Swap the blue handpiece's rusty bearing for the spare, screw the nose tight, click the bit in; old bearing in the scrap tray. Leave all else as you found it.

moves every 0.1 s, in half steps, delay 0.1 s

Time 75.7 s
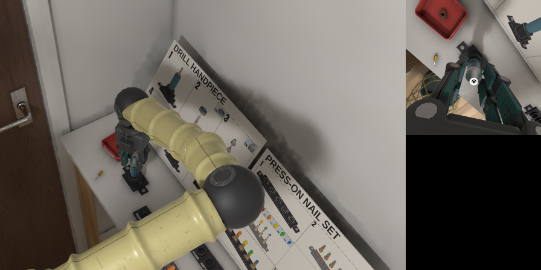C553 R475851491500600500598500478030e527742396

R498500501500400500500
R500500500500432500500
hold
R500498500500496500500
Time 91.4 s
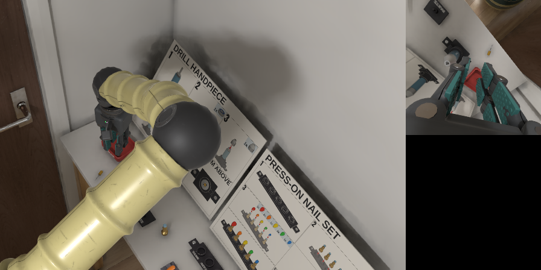C553 R461839496500600500403500525023e506713409

R480516507501398502500
R481518506501398502500
R483520504500398500500
R484524506500396500500
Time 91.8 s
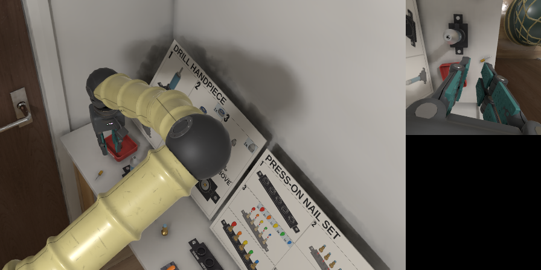C553 R457842497500600500413500450023e511724410

R485526505500396500500
R487528503500398500500e512538511
R489528502500398500500e510538512
R488530505501398502500e511538509
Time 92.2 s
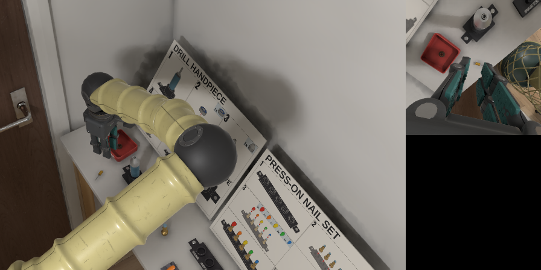C553 R454848498501600500473500404023e514733413

R488532505501398502500e509542511
R490536503500398500500
R491538502500398500500
R494546502500402500500
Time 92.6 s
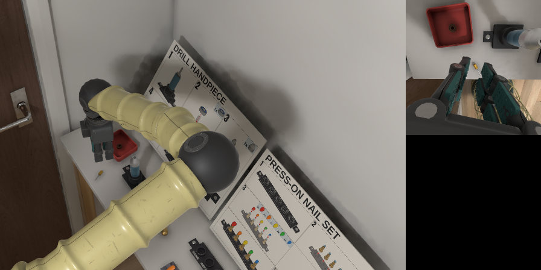C553 R451855499500600500548500412023e516742415

R498550501500410500500
R500546500500436500500
R499536498500466500500
R499520498502486499500
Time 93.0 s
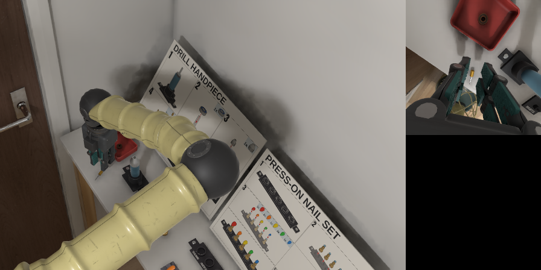C553 R451866500500600499588500452023e517750418

hold
hold
R500514500500500500496
R500526500
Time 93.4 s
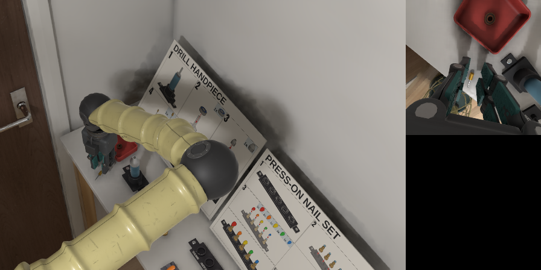C553 R451867499501600500589500455023e516751418

R500528500
R498520501
hold
hold
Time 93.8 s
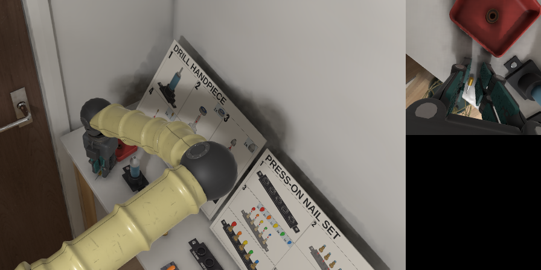C553 R451873499500600500589499455019e516754420

R500500500500500500481
hold
hold
hold
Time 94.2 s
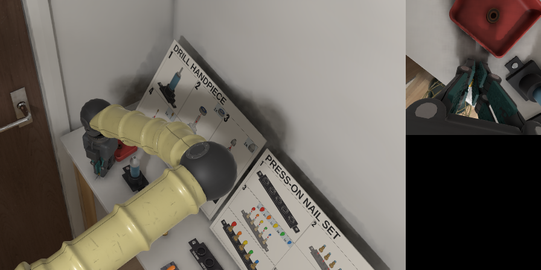C553 R451873499500600500589499455007e516754419

hold
hold
R500482500
R500460500504500499500
R503438497518498493500
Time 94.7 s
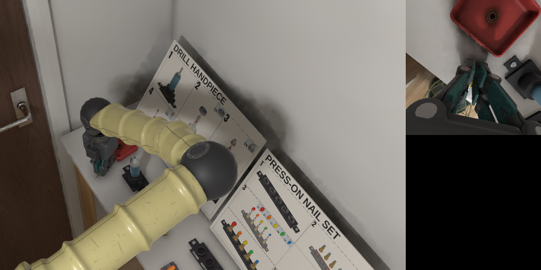C553 R451869500501600501589500455007e517751418

R507426496529494485500
R513428497538490480500
R516442494546488479500e515450450
R518454493548486480500e525472444
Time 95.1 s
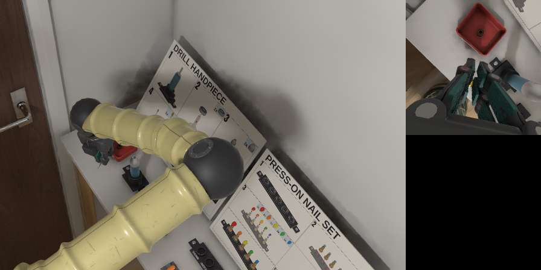C553 R454854499513595529592500461007e519737409

R518456493550486481500e531496444
R516456494551486483500e539516440
R518458493552486484500e546536434
R522460492552484484500e552556426
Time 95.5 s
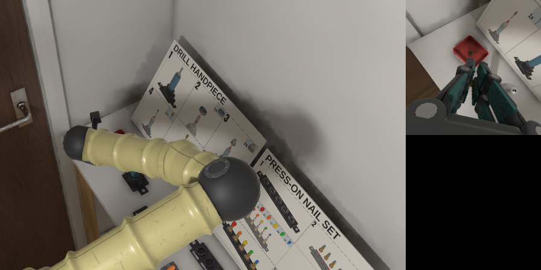C553 R457845497519575563596500471007e527740396

R523462490552484487500e554570422
R526466488552482490500e555582408
R528468486552480490500e555594395
R533472483552478493500e550602380
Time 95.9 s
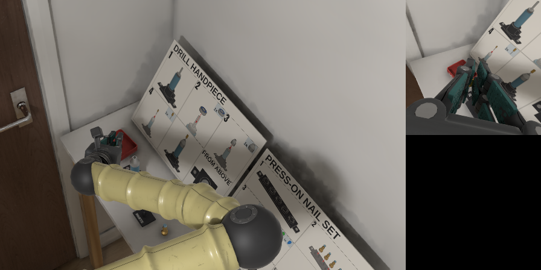C553 R462836495514545588599500485007e538755377

R538476480549476495500e541598373
R540484476546474498500e530596369
R540488476543474500500e520596372
R536498480534478500500
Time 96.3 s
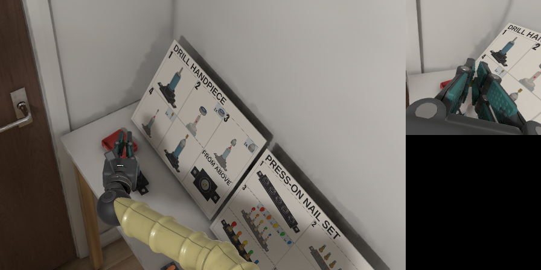C553 R470831490497514599600501503007e544774351

R528508484526484499500
R516518491517490501500
R509524498508496501500
R503520500
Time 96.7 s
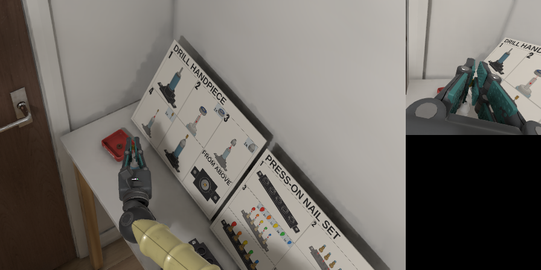C553 R474834488489500599599500511007e544785341

hold
hold
hold
R500502503
R501506502
